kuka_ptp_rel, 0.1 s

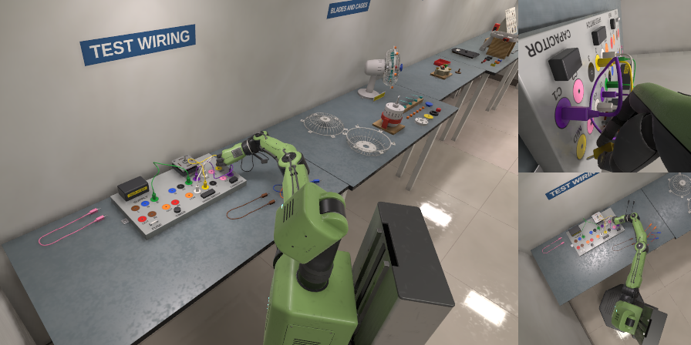R joints -29 91 36 63 27, 404 -742 60, 64 -40 -66, 58 81 7, 0, tips 8 37 123, 17 57 126, 7 45 62, -10 44 55. Torso joints 466. Base. Camera 160 462 957, 5 -79 -61, -99 -12 9

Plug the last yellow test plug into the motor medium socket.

PTP_REL {A1 0.04, A2 0.26, A3 -0.29, A4 0.26, A5 0.29}
